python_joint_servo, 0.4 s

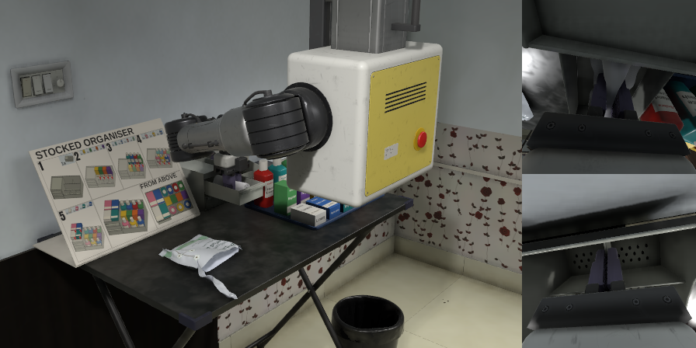R joints 68 31 -81 54 61 -50 30, 742 -299 816, 50 0 -87, 1 -100 0, 2. L joints 73 -11 -93 56 75 -81 69, 530 -155 830, 0 0 -100, 0 -100 0, 11. Torso joints 313. Base. Camera -679 1087 1467, 63 -71 -33, -75 -66 -1
right.servo_j([1.180, 0.535, -1.407, 0.948, 1.058, -0.875, 0.529])
right.gripper.move(0.002)
left.servo_j([1.267, -0.191, -1.620, 0.977, 1.316, -1.412, 1.201])
left.gripper.move(0.011)
torso.move(0.313)
base.move(0.000, 0.000, 0.000)

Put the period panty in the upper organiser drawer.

right.servo_j([1.180, 0.536, -1.406, 0.951, 1.060, -0.879, 0.529])
right.gripper.move(0.004)
left.servo_j([1.257, -0.209, -1.619, 0.921, 1.314, -1.400, 1.164])
left.gripper.move(0.042)
